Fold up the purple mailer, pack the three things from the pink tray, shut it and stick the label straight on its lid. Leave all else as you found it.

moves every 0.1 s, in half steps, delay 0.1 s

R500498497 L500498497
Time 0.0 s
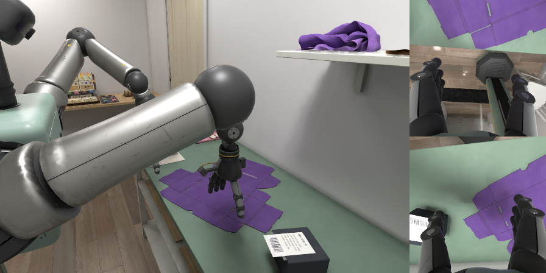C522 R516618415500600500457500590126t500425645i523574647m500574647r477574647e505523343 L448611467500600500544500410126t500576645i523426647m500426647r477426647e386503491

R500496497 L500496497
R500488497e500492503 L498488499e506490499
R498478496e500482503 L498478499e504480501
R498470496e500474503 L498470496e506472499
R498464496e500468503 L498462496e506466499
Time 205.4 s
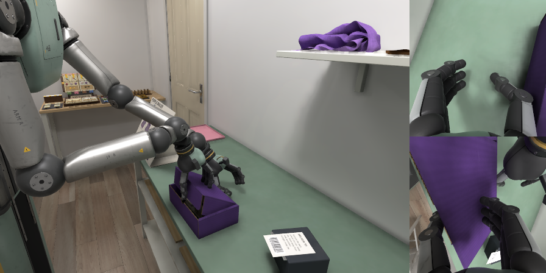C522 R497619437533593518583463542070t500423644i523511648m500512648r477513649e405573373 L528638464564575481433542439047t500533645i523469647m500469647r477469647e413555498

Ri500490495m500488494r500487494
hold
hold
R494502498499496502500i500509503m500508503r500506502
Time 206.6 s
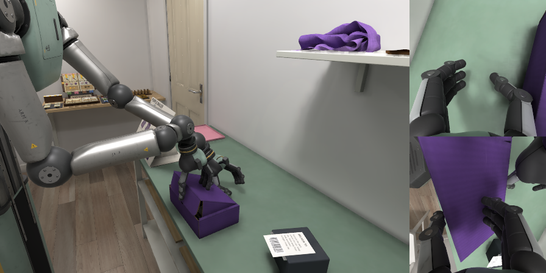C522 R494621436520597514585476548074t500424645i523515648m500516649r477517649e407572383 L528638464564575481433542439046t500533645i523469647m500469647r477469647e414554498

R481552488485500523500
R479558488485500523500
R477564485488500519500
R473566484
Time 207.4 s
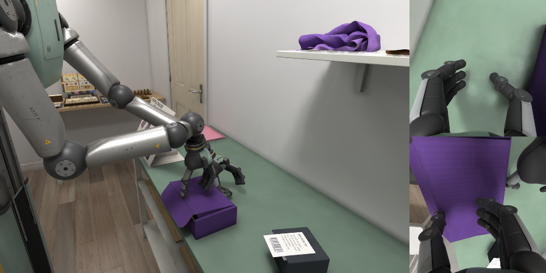C522 R496621437511599508586486549060t500426645i523505646m500504645r477505645e412571389 L529639463564575481433542439046t500532645i523469647m500469647r477469647e414555498

hold
Ri500507500m500508501r500508501
Ri500508500m500508501
Ri500514505m500514505r500514505
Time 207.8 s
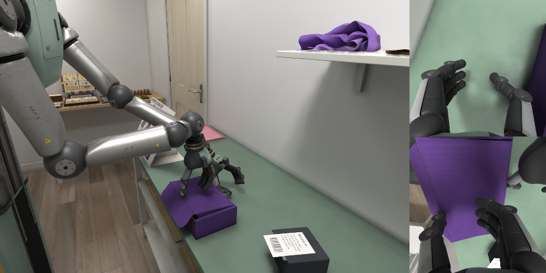C522 R496621437511599508586487549058t500427646i523505645m500503644r477504644e412571389 L528638464564575481433542439046t500532645i523469647m500469647r477469647e413555498

Ri500514504m500514504r500514504
Ri500515504m500515504r500515504
Ri500515503m500515503r500515503
Ri500515502m500515502r500515502
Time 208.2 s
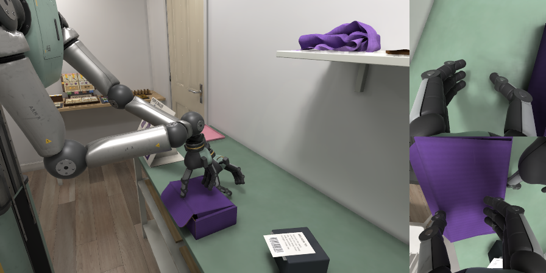C522 R496621437511599508586487549073t500427646i523520649m500518649r477520649e412571389 L528638464564575481433542439046t500532645i523469647m500469647r477469647e413555498

Ri500515501m500515501r500515501
Ri500516500m500516500r500516500
Ri500516499m500516499r500516499
Ri500516499m500516499r500516499
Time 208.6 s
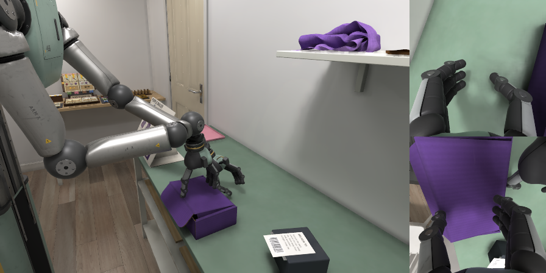C522 R496621437511599508586487549092t500427646i523538652m500537651r477538652e412571389 L528638464564575481433542439046t500532645i523469647m500469647r477469647e413555498

Ri500516498m500516498r500516498
R496500499t500504500i500516496m500518496r500516496
R488498492503502497500t500500499i500515496m500516496r500515496 L494498500500498500500
R479498488504504493500t500496499i500513497m500515497r500514497 L488498499500496500500
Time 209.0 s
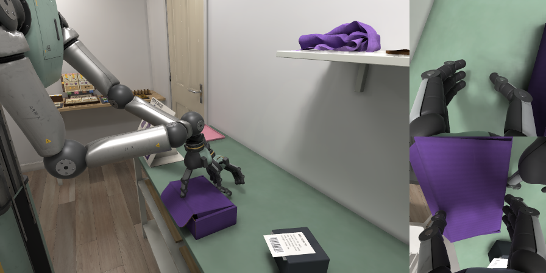C522 R496621437511599508586487549113t500428646i523560650m500559649r477560650e412571389 L528638464564575481433542439046t500532645i523469647m500469647r477469647e413555498

R471504485505504491500t500496499i500509498 L484496499500496500500
R469508485505502489500t500495498 L486496498500496500500
R470512483506502487500t500497500 L492498500
R471516485508500486500t500498500
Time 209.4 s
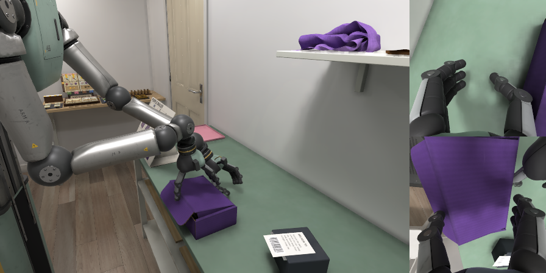C522 R491621434517598511586480546126t500426645i523573647m500574646r477574646e404573383 L526638464564575483435542437046t500532645i523469647m500469647r477469647e410557499

R473520486509500484500
R475524486509500484500
R480526490508500486500t500501500
R487528496508500488500t500502501 Lt500501500
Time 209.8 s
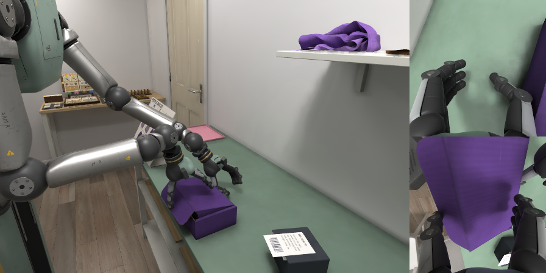C522 R485626431529594516583467544126t500423644i523574647m500574646r477574646e397573368 L526638463564575483435541437045t500532645i523469647m500469647r477469647e410557499

R488530497508500488500
R490530497507500490500
R492526498505500491500
R494524498504500493500t500499500
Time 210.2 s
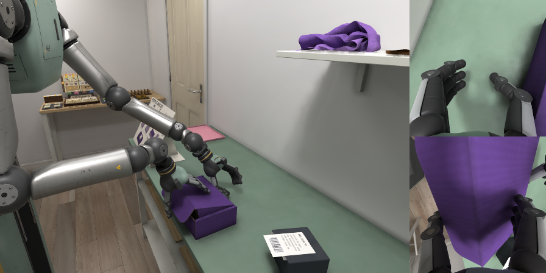C522 R484632430537591521580458542126t500425645i523574646m500574646r477575646e396571356 L526638463564575483435541437046t500532645i523469647m500469647r477469647e410557499

R496516499
R500506500499500502500i500499501m500498501r500498501
R507498504496500507500t500501500
R512492508493500510500t500501500i500498501r500497501
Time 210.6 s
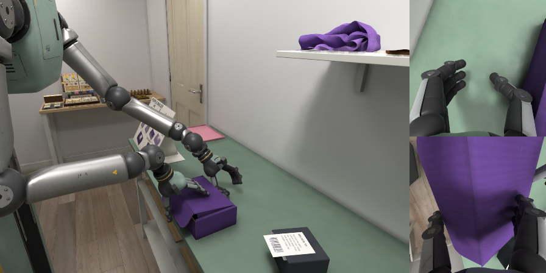C522 R483635430540589523579454541126t500423645i523575646m500575646r477576646e397571353 L526638463564575483435541437046t500532645i523469647m500469647r477469647e410557499

R518486511492500514500m500497501
R519482512492500514500i500498501r500497501
R518478509492498514500i500498501
R514474508492500514500t500503501m500498501
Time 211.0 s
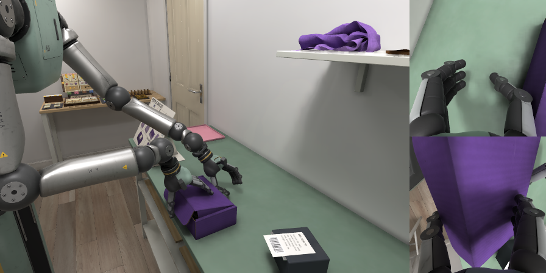C522 R487633431533593519582462543126t500423644i523574647m500574646r477574646e399572362 L526638463564575483435541437046t500532645i523469647m500469647r477469647e410557499

R514470508492500514500r500498501
R514470508492500514500i500500499m500501500r500501500
R512472508495500511500
R510472507t500503501i500501499
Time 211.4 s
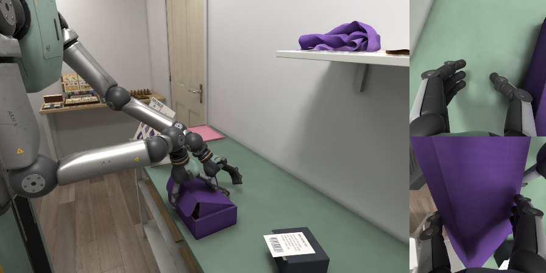C522 R489628433523596514585473545126t500424644i523573647m500573647r477573647e402573375 L526638463564575483435541437046t500532645i523469647m500469647r477469647e410557499

R512476508 Lt500501500
R516480509501500496500
R516484509502500492500
R512486508505500489500t500502502
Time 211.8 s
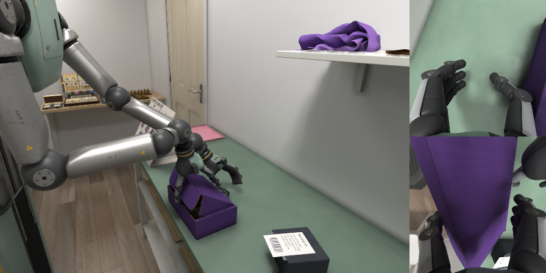C522 R492623434521597513586475545126t500424644i523573646m500574647r477574647e405573380 L526638463564575483435541437046t500532645i523469647m500469647r477469647e410557499

R503486503508500486500
R496486501508500486500t500503502 Lt500502499
R496490501505500491500
hold
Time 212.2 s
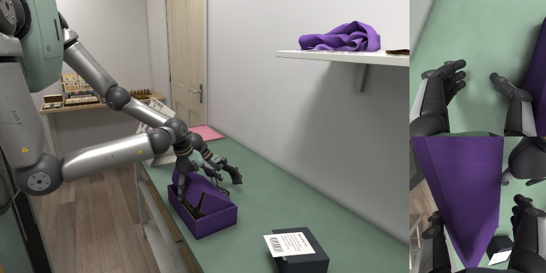C522 R494621435529594517583466544126t500423645i523573646m500574647r477574647e404573374 L526638463564575483435541437046t500532645i523469647m500469647r477469647e410557499

Rt500504501 Lt500502500
hold
hold
Ri500498500m500501499r500501499
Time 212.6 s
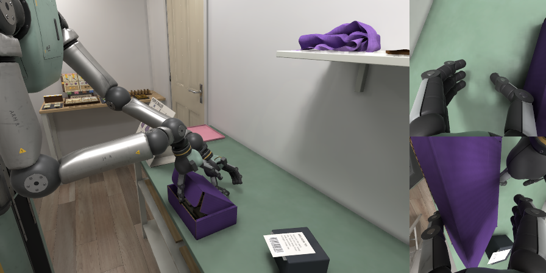C522 R494620435532593518582463544126t500425645i523573646m500574647r477574647e403573373 L526638464564575483435541437046t500533644i523469647m500469647r477469647e410557499

Ri500491502m500495501r500495501 Lt500501501
Ri500485504m500485505r500485505
Ri500485504m500485505r500485505 Lt500500501
Ri500484503m500484504r500484504
Ri500484502m500484503r500484503
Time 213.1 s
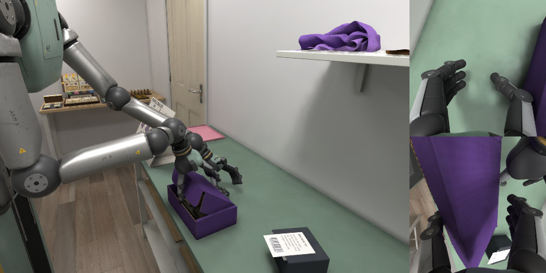C522 R494620435532593518582463544120t500425645i523560650m500563650r477563650e403573373 L526638463564575483435541437047t500534645i523469647m500469647r477469647e410557499

Ri500484501m500484502r500484502
Ri500484500m500484501r500484501
Ri500485499m500484500r500484500 Lt500500499
Ri500485498m500484499r500484499
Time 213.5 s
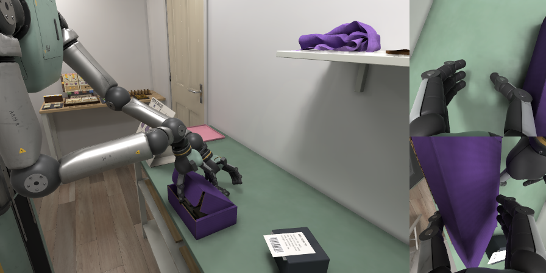C522 R494620435532593518582463544104t500425645i523543652m500546653r477546653e403573373 L526638463564575483435541437046t500533646i523469647m500469647r477469647e410557499

Ri500485498m500484499r500484499 Lt500500499
Ri500486498m500485498r500485498
Ri500486497m500485497r500485497
Ri500485497m500485497r500485497
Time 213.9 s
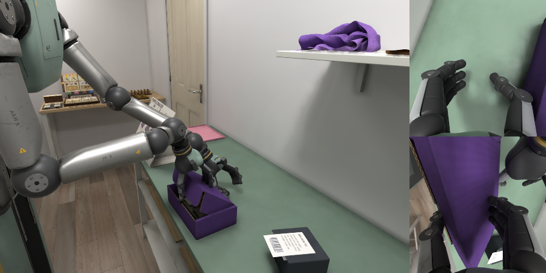C522 R494620436532593519582463544087t500424645i523527650m500529653r477529653e403573373 L526638463564575483435541437046t500532645i523469647m500469647r477469647e410557499

Ri500486496m500485496r500485496
Ri500488496m500496498r500495498
R496500499500500500500i500488497m500485495r500485495
Ri500490498m500486495r500486495
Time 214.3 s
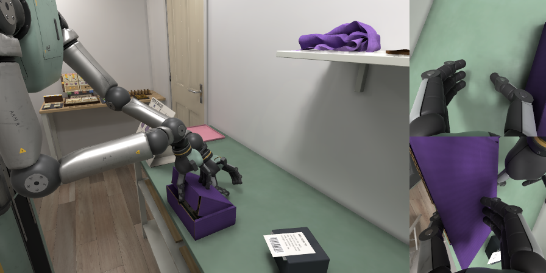C522 R494620436532593519582463543074t500424645i523513647m500516650r477516650e403573373 L526638463564575483435541437046t500533644i523469647m500469647r477469647e410557499

Ri500491499m500486495r500486495
Ri500492499m500487494r500487494
R498500499m500490495
Ri500496499m500493496r500492495
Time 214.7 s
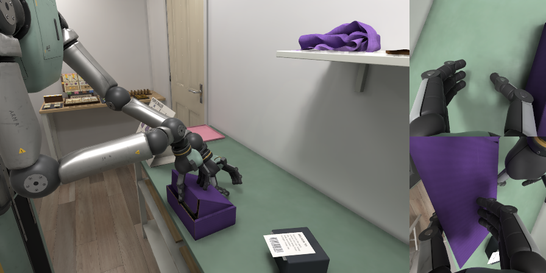C522 R494620436532593519582463543065t500423644i523506647m500506646r477506646e403573372 L526638463564575483435541437046t500533644i523469647m500469647r477469647e410557499

hold
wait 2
R496502499499500502500
R492504500496498505500
R490508499495498509500
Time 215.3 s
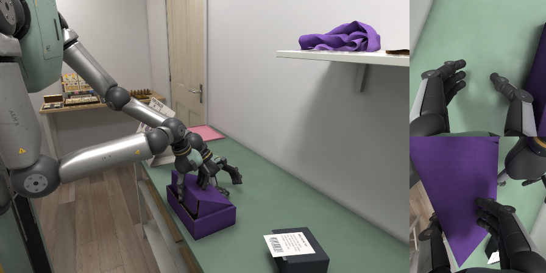C522 R494620435532593519582463544062t500423644i523504647m500503644r477503644e403573373 L526638463564575483435541437046t500533644i523469647m500469647r477469647e410557499

R492508498495498509500
R492510498495500511500
R490510497493500510500
R491508495493500508500
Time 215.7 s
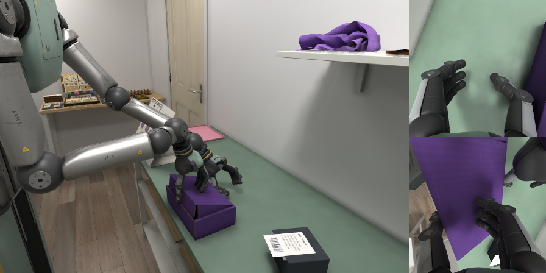C522 R492621435525596516584470546062t500423644i523505647m500502644r477502643e403573377 L526638463564575483435542437046t500533644i523469647m500469647r477469647e410557499

R491510495495500509500i500504499m500509504r500509505
R491510495495500511500i500506499m500514505r500514505
R492508498495500509500i500506499m500514505r500514505
R494508498495500509500i500502501m500505502r500514505 L498498501
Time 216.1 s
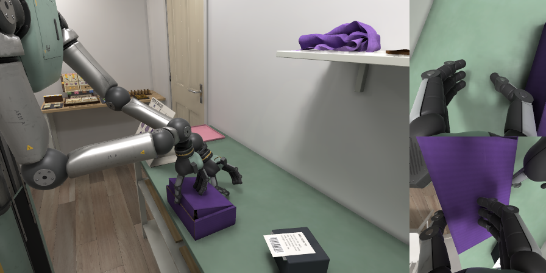C522 R491623434519597512586478547066t500427646i523509646m500511647r477508646e404573381 L526638463564575483435542437046t500533644i523469647m500469647r477469647e410557499

R496512499493500510500i500498500m500497499r500509503
R496512499493500510500i500497500m500490497r500501501
R495512496495500509500r500493499
R495510496495500509500m500491497r500492498
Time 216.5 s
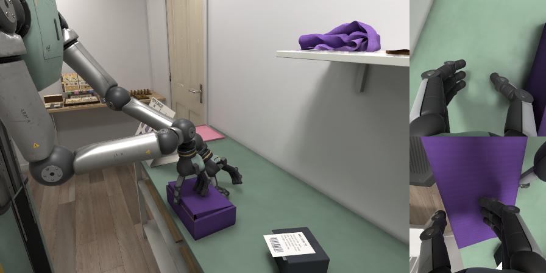C522 R490625434512599508587486547065t500427646i523509646m500510647r477517649e406572384 L526638464564575483435541437046t500533644i523469647m500469647r477469647e410557499

Rr500487496
Rr500488495
R498498499r500491496
Rr500494498
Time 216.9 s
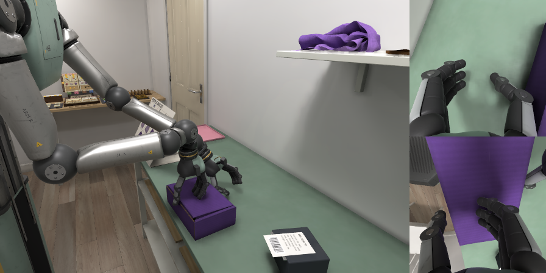C522 R490627433509599506587489548059t500427646i523508646m500504645r477506646e408572385 L526638464564575483435541437046t500533644i523469647m500469647r477469647e410557499

Rr500497499
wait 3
R498502499499500502500
R498508499499500504500
R498510499496498505500
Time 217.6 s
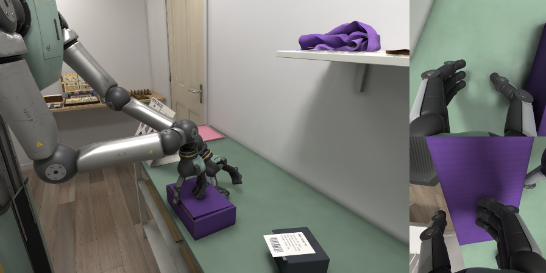C522 R490627433508599506587490548059t500427646i523508646m500504645r477501644e408572386 L526638464564575483435541437046t500533644i523469647m500469647r477469647e410557499

R496512499496498505500i500500501
R494512498496500505500i500500502
R494510498
hold
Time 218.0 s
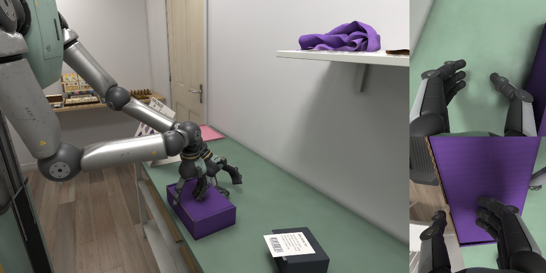C522 R490629434504600504587494548059t500427646i523508647m500504645r477501644e410571387 L526638464564575483435541437046t500533644i523469647m500469647r477469647e410557499

hold
R497474495t500499499i500523500m500524502r500525503
R500446494t500503499i500528500m500532502r500535503
R501454496t500507499m500528501 Le498504487
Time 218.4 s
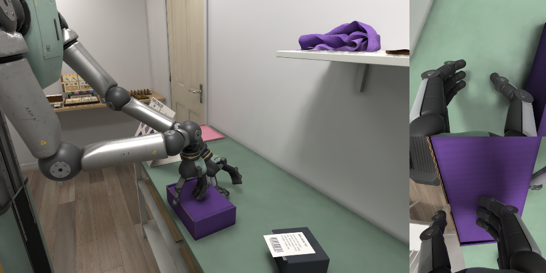C522 R490627433504600504587495548063t500427646i523512648m500508646r477506645e409571388 L526638464564575483435541437046t500533644i523469647m500469647r477469647e410557499

R499484498498502499500t500510500 Le491510474
Rt500511499 L496498499e489510468
R498498499500500500500t500511500 L498496499e491508468
R498498499t500511500 L498498501e493506467
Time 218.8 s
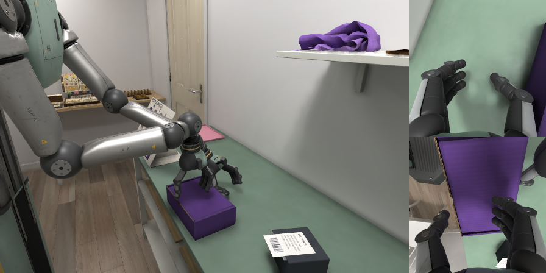C522 R490621433504600503588495548081t500437645i523535647m500535647r477535647e409571390 L526638463564575483435541437046t500533644i523469647m500469647r477469647e408559495

Rt500511500 Le493506467
Rt500512500 L498498501e496504465
R507484490501502496500t500512500 L496490513e490506483
R523462471502506492500t500512500 L493474531
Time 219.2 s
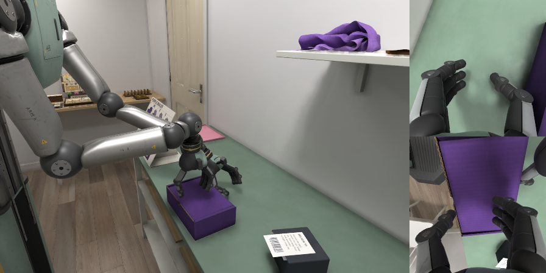C522 R490621433504600504588495548071t500448645i523535647m500536647r477536647e409571390 L526638463564575483434541437046t500533644i523469647m500469647r477469647e405561488

R539458451503510488500t500503500i500499500m500498500r500498500 L484460547
R556466437505514483500t500510499i500495499m500494499r500494499 L474450555
R565474427506516479500t500502500i500501500m500500499r500501500 L457446554502500501500
R570478418506516479500i500501500m500502500r500502500 L443442552503500503500
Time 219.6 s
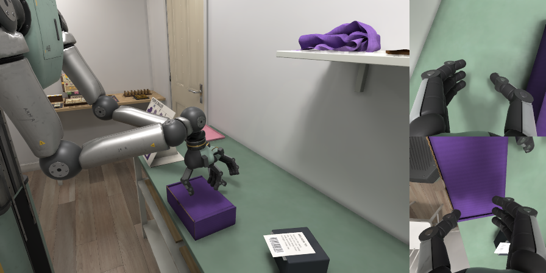C522 R499614423513599506590486541058t500459645i523534647m500534647r477534647e410571388 L523631472564575483435541437046t500533644i523469647m500469647r477469647e398565492

R570480416504518478500t500501500i500503500 L429446542507500506500
R570480416505518476500 L418452530511500512500
R570482418507516477500 L407460519514502517500
R572482419507518477500 L399466510518502518500
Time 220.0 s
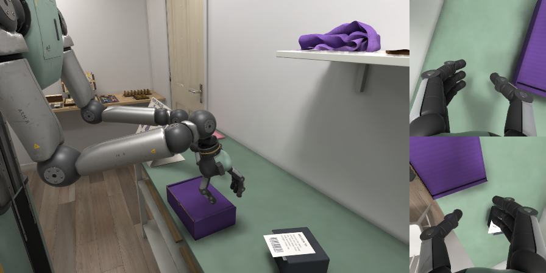C522 R516609405530595507591469528057t500461645i523536647m500536646r477536646e413571380 L508619482560579487433541439046t500533644i523469647m500469647r477469647e383571497

R569482420504518478500 L394470507519502520500
R566486423504516478500 L393470504519504522500
R559502432506514481500 L393476510519506520500
R548522443504512485500 L394482521518508518500
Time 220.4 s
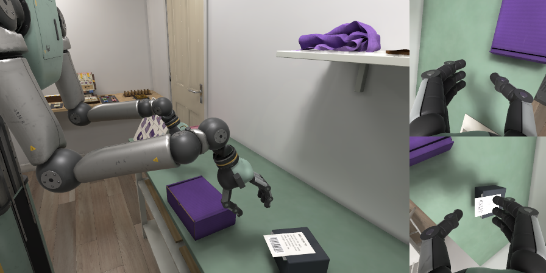C522 R532606387546589506588454515056t500462645i523536647m500536647r477536646e418570373 L485612484548588497426539446046t500533644i523469647m500469647r477469647e368573499

R529522465501508490500 L396490534514512517500
R510510486 L397498545512518516500
R498500499501500498500 L399502552512520516500
L400504556510520515500
